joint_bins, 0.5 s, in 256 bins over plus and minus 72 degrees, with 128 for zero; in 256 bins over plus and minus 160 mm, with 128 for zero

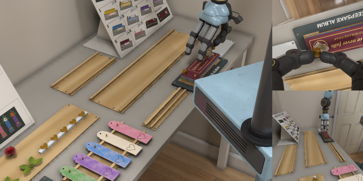R joints 11 28 1 131 3 22 -117, 532 -74 79, -1 3 -100, -25 97 3, 8, tips 0 -18 158, 30 95 176, 0 14 160, -30 95 176. Torso joints 516. Camera -551 719 853, 73 -33 -60, -41 -91 -1

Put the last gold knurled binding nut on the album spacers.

127 124 146 141 100 124 80 0 128 128 128 128 128 128 128 128 128 128 128 128 129
